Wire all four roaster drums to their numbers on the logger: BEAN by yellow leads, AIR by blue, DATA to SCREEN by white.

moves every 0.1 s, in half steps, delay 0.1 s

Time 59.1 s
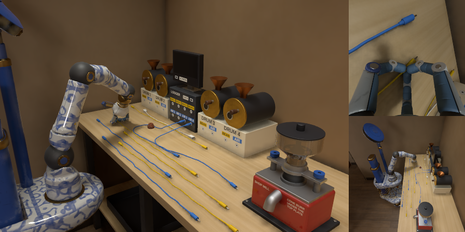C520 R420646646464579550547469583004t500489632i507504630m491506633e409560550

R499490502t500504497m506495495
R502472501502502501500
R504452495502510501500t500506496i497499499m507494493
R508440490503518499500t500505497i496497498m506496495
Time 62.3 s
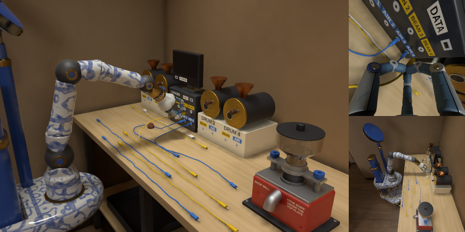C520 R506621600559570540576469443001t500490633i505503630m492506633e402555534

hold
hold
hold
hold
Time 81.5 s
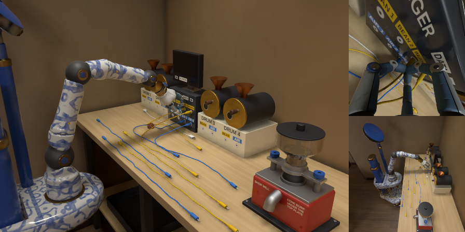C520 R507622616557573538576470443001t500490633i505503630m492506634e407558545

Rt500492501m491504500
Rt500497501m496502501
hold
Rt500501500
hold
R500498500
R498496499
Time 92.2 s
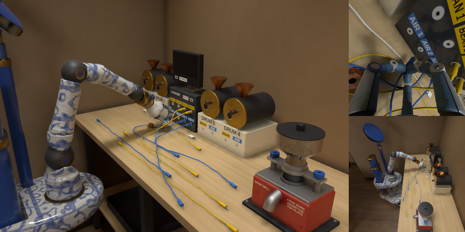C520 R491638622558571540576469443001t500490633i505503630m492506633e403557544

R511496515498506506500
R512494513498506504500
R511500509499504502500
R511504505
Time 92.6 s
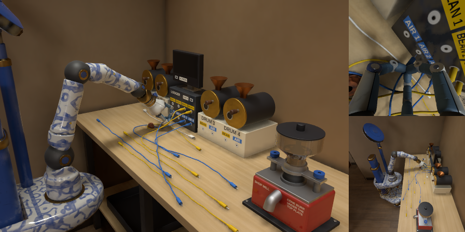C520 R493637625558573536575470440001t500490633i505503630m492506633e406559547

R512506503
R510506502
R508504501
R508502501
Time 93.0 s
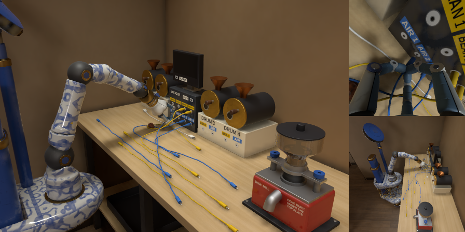C520 R496638626558573535574470440001t500490633i505503630m492506633e408559549

R506500502
R505498504
Rt500507496i494497497m509493493
Rt500507495i493496496m510493492
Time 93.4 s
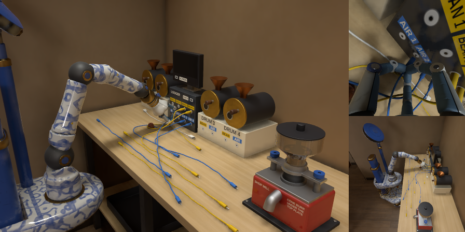C520 R497638626558573536574470440001t500490633i505503630m492506633e409560549

Rt500508494i493496495m511492491
hold
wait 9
R505500504
R507500505t500512491i488494490m515490486
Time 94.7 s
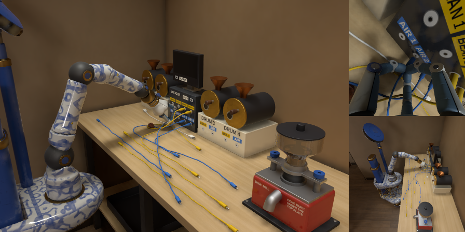C520 R497638626558573536574470440001t500490633i505502630m492506634e409560549

R508498507t500514489i486492488m518489483
R508498507m518488483
R512500507
R514502508
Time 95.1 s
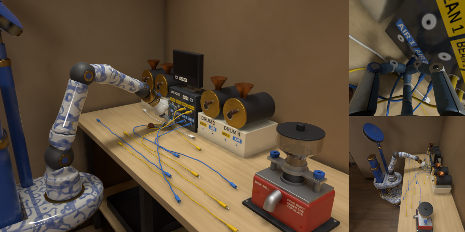C520 R498638627558574535574470440000t500490633i504502630m492506634e410560550

R515500511
R513500510
R510500506
R511502505
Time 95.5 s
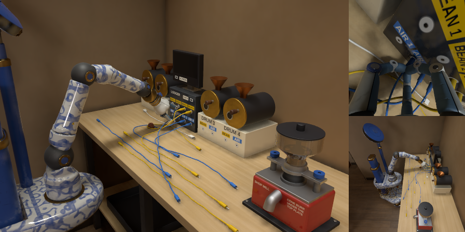C520 R499638628558574535574470440000t500490633i504502630m491505634e411561551

hold
hold
R504502502
R499502497t500514490
R499502497t500509493i492496493m513492488
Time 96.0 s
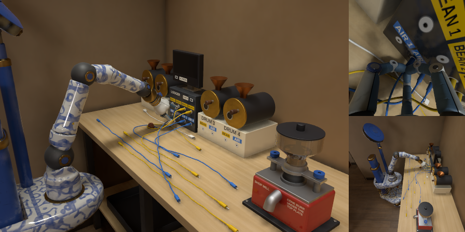C520 R499638628558573536574470440000t500490633i504502630m492505634e411561550

Rt500500497i502502499m502498495
Rt500493499i510506502m494503498
Rt500492500i511507503m492503499
Rt500493501m491504501
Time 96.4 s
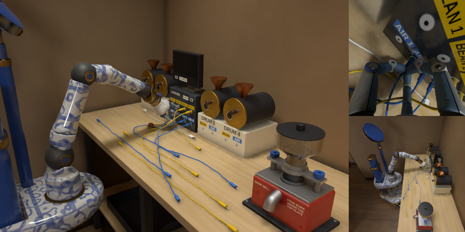C520 R499638627558573535574470440004t500488631i507504630m492506631e410561550

Rt500497501
Rt500500501i501501501m496502501
Rt500501500
hold
R498498499m499500501
R496498498m500499501
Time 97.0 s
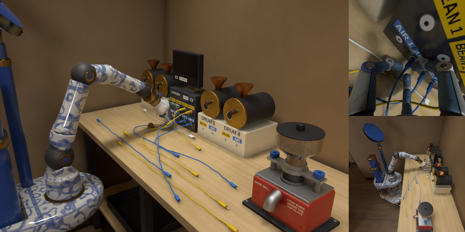C520 R499638627558573535574470440021t500483633i515509633m483510633e410561550

R494496498t500496500i503501500m497501500
R483488489t500494500i505502500m495502500
R470478479
R456472469m496502500
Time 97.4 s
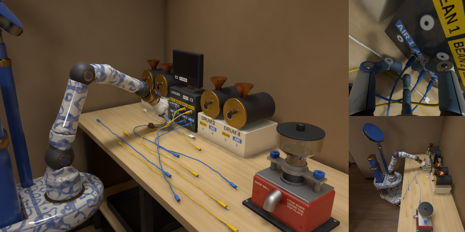C520 R498637627558573535574470440024t500481633i516509633m482510633e408560549

R448472464
R435472454m501500499
R431474448497498501500
R443482455497486501500m503499500
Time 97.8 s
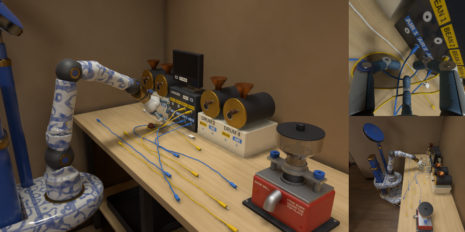C520 R486631618558573536574470440032t500477632i520511633m477513633e398555539

R459490468497472501500
R468494472497460501500
R468494472498454499500
R467494469498448499500
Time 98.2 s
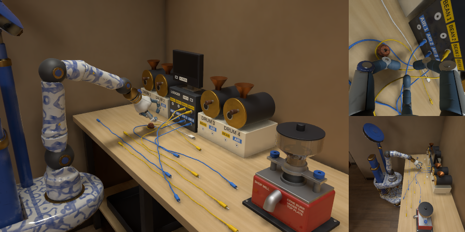C520 R475628610551573545584469455030t500477632i520511633m480512633e388553529

R467496469496444498500
R467494469498444499500
R465496469498444499500
R465498469496444498500
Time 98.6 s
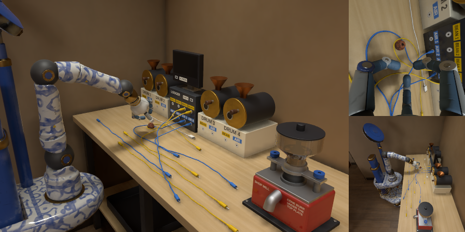C520 R467627604531574560594467491030t500477632i520511633m480512633e384553522

R467500469496444498500
R466502471496444498500
R465506470494444500500
R464510472494444500500
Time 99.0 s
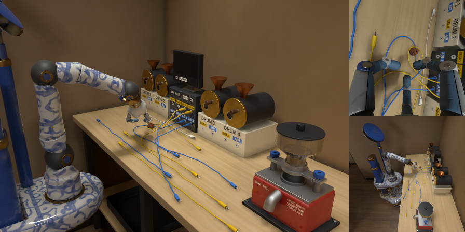C520 R459626598506574567589466530030t500477632i520511633m480512633e386553521

R466514473494446500500
R468520478493446501500
R470524483493448501500
R476526490494456500500
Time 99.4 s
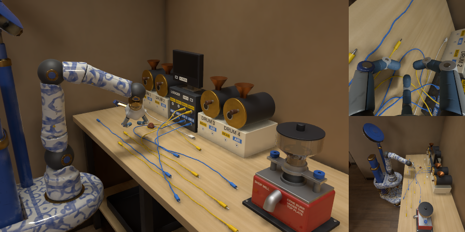C520 R450629592481577561569467564030t500477632i520511633m480512633e391553526

R480526496494464500500
R487526501496478500500
R490526504
R494518504500498500500
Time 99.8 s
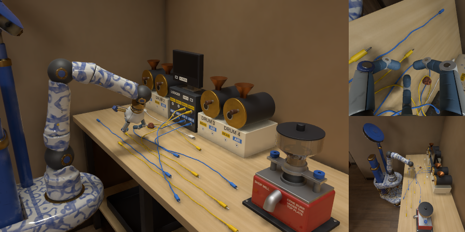C520 R446635591466579551550469581030t500477632i520511633m480512633e396554533

R497508501
hold
R500500500
hold
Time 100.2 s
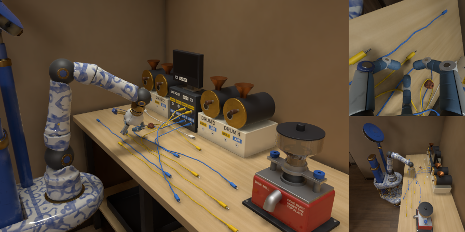C520 R445637591465579551549469581030t500477632i520511633m480512633e396554533

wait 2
R493510512t500505500i495498500m504497500
R488522525500498500500
R485528531500496500500i495498500m505497500
R486528529500496500500t500503500i496498500m504498500
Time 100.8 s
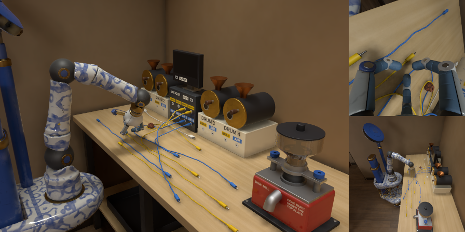C520 R443640594465579551549469582023t500480632i517510633m483510633e397554535

R489526521t500499500i499499499m501500499
R493522512t500501499i496497498m503498498
R496516505t500501500i498498500m502499500
R499508502t500504500i496498500m503498500
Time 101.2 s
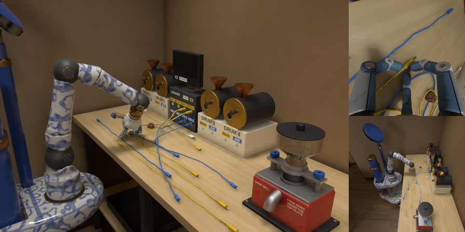C520 R441645599464579550547469582018t500482632i514508632m486508632e399555538

R499508502t500504501i496498501m503497501
R498510504t500504500i496498500m503497500
Rt500504501i496497500m503496500
Rt500499501i499500500m503496500
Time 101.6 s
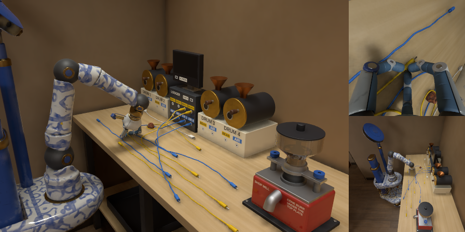C520 R441646599465579550548469582009t500486632i509506633m490508633e399555538

Rm503496500
Rm503496500
Rt500502499i497498498m501497498
Rt500504498i495497496m503496496
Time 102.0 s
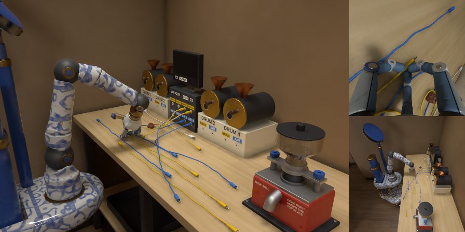C520 R441646599465579550548469582007t500486632i509506633m492506633e399555538

Ri495497497
R497506501
R499492502t500504498m504496497
R499476502i496498499m504495497
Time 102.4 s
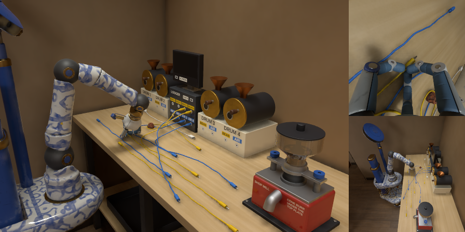C520 R441646599465579550547469582004t500487632i507504630m493506632e399555538

R500460500502510501500t500505497i496498498m505495496
R502452501502522501500i497499498m504496497
R506444500503534499500t500503498i498500499m503496498
R512438503503542497500
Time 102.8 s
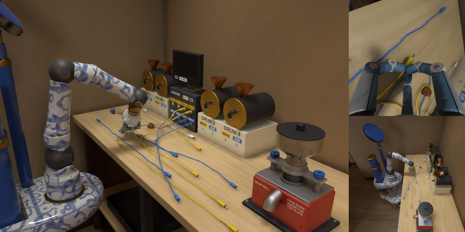C520 R441640599467579552552469580002t500488632i505502630m493506632e395554533

R521434506505550498500t500503498
R530434512506554500500t500504498
R541440517506556500500
R552452521504554500500m504496497
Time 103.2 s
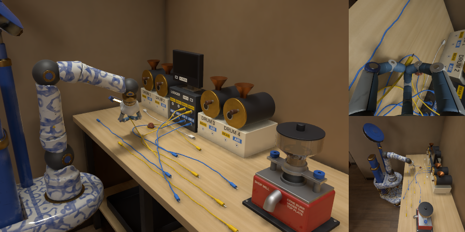C520 R446625601490577563578466553002t500488632i506503631m493506632e385553521

R561468525504554500500i498499499m504495496
R565478527507556499500i497499498m505494496
R566488529507556499500t500505497i496498497m506494495
R570496531506556500500t500506496i495498496m507493493
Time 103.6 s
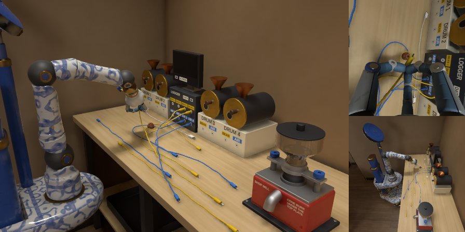C520 R460617606517575564592465517002t500488632i505502631m493507632e383553520

R569502532506556500500i494498496m508493493
R569506532506556500500t500507495i493497495m509492492
R564510535506554500500
R561514536506552500500
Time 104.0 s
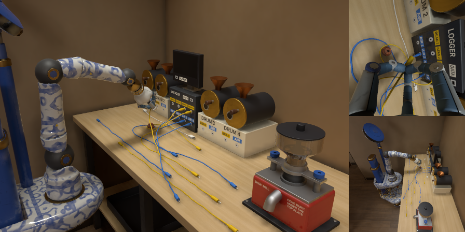C520 R475616613541573555591466476001t500489632i505502630m493507632e388553528

R552518532506546500500
R543518526506538500500
R533516520503522499500
R526514515
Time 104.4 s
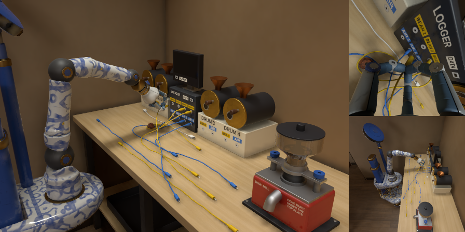C520 R486619619555571543580469448001t500489632i505501630m493507632e395555537

R516508509500502500500t500505497i496499498m506493495
R507504503
R504502502
hold
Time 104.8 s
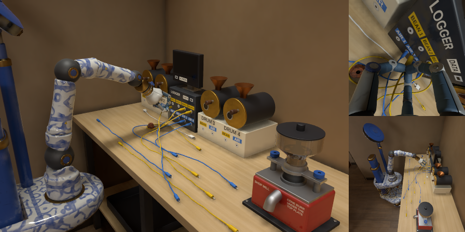C520 R491621622558571540576469443001t500488632i505501630m493506632e398556541

hold
hold
hold
R503498503500508500500
R507496509501516498500
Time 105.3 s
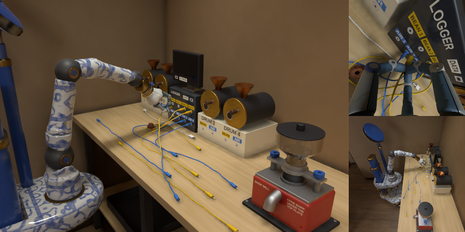C520 R491621622559571539576469442001t500488632i505501630m493506632e399556541

R509496510501518498500
R509494510501518498500
R509496510501518498500
R509496510501518498500
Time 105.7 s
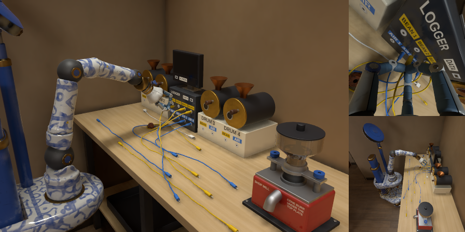C520 R493621624564570532567469433001t500488632i505501630m494506632e399557545

R510500506
R512504503
R510506502
R508506501500500500500
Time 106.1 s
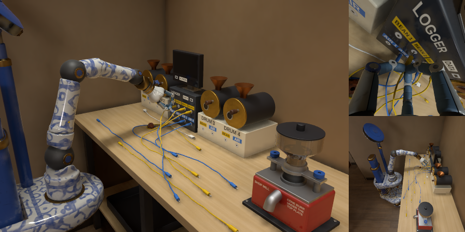C520 R496621625566570528563469429001t500488632i505501630m494506632e401558549

R508506501
R508504501
R506500502
R505498504
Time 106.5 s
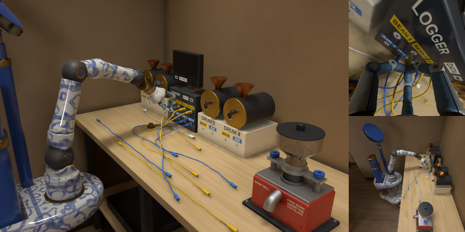C520 R497622626566570527563469429001t500488632i505501630m493506632e402558550

R505498504t500506497i495499497m507492493
Ri494498496m508492492
Rt500507496i493497495m509491491
R502498501
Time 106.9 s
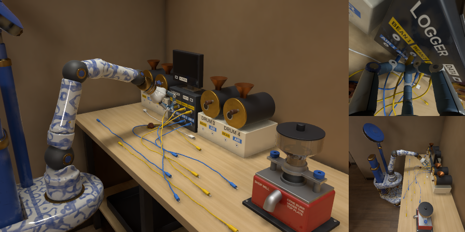C520 R497622626566570527563469429001t500489633i505501630m493506632e402559550

hold
hold
R504500502t500509494i491497493m511490489
R507500505t500512491i487494488m515488484
R510500506t500513491i486494488m516487483
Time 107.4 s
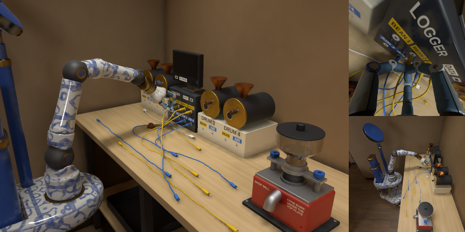C520 R498622626566570527563469429001t500489633i505501630m493506632e403559550

R512500507
R514502508
R510502506t500510494i488495490m512490489
R510502506i487495490m512490489
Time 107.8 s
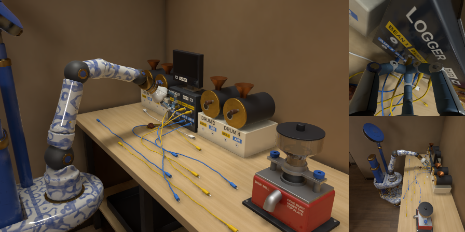C520 R499621627566570527563469429000t500491630i505501630m496506630e404559552

R509506504t500502502i499501502m501496502
hold
Rt500503502
Rt500504501i498501501
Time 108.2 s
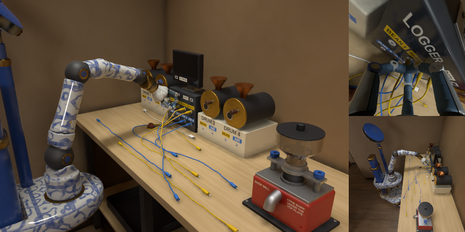C520 R500621628566570528563469429000t500491632i506501632m495506633e404560552

hold
R505510498t500501499i498500499m502495497
R503506499t500498499i500501499m500497497
R500502500t500494500i505504500m495500499
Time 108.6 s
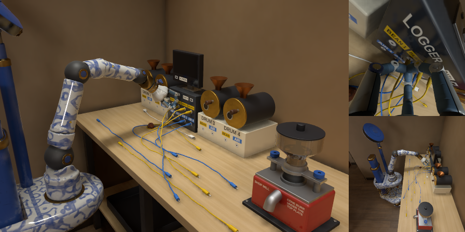C520 R500620628566570528563469429000t500492633i506502633m495507634e404560552

R494504498500490500500t500492500i508506500m491502499
R493508495500478500500t500492501i508505501m492503500
R494510493500472500500t500496500m491502501
R495510496500474500500m496501501
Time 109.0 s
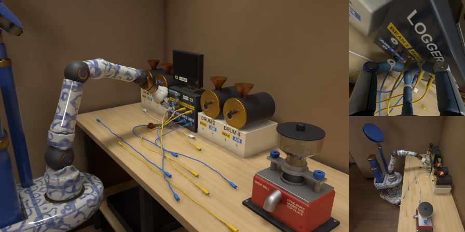C520 R499621628564570533568469434013t500484632i512507632m489508632e404559550

R497504497500484500500
R499502497500494500500
hold
Rt500503500i497499500m503499500
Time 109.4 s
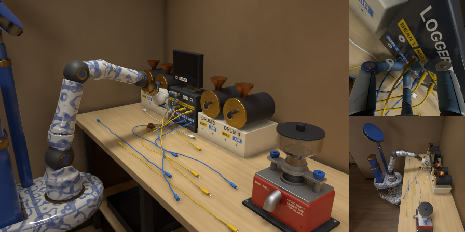C520 R498623627559570540576469443018t500483632i515508633m485509633e405558546

Rt500505500i495498500m505498500
Rt500505500m505497500
Rt500504500i498499500m505497500
R500500500t500504500i500500499m505497499
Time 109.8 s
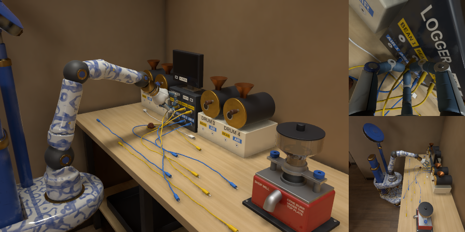C520 R498622627559570540576469443011t500487632i512507633m488507633e405558546

Rt500504500m500500499
Rt500499500i499500499m501499499
Rt500503497i493496496m506496495
Rm508495495
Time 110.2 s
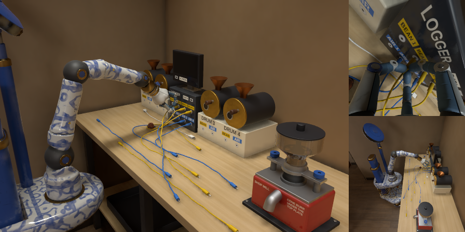C520 R498622627559570540576469443007t500490633i512507632m490506633e405558546

R500498500t500503498i495497497m506496496
R500496500
R503496503t500504498i496498498m506496496
R507498505t500505497i496498498m507496495
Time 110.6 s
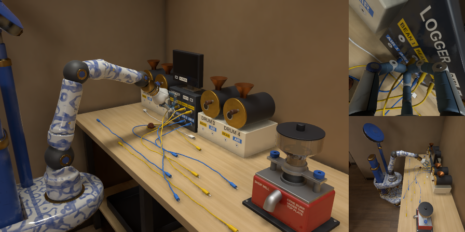C520 R498622627559570540576469443004t500490632i509505630m491505633e405558546

R508498506i497498499m508495495
R512498507t500506497i497498498m509495494
R513500510t500506496i496498497m509494493
R513502510t500507496m510494493
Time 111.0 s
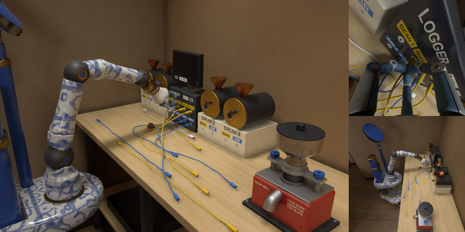C520 R499622628559570540576469443002t500490632i506503629m491506632e405558547

R512500507i495497497m511493492
R515500511t500508495i494497496
Rm512492491
Rt500509495i494497496m513492491
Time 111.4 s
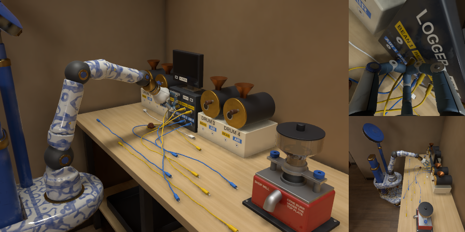C520 R499622628559570540576469443002t500490632i505503629m491505632e406559547

Rt500510494i493496495m514492490
hold
Rt500511494i492496494m515491489
hold
R514502508t500512493i491495493m516491487
R507502505
R498500499t500512492i490495492m517490486
Rt500508495i495497496m512493491
Rt500499499i503502501m502498497
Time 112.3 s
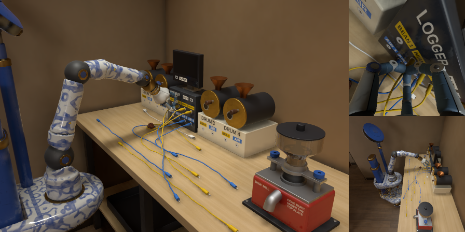C520 R499622628559570540576469443001t500490632i505503629m491506632e406558547

Rt500493501i510506504m494502500
Rt500492501i510506504m493503500
Rt500493501i509505504m492504501
Rt500497500m496502500
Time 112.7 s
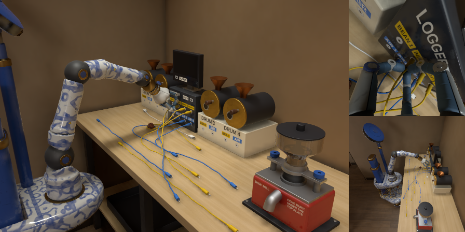C520 R499622628559570540576469443012t500485632i511507631m488507632e406558547

Ri501501500m499501500
Rt500501500
hold
R498498499
R497498497
R493496495t500497500i503501500m498501500
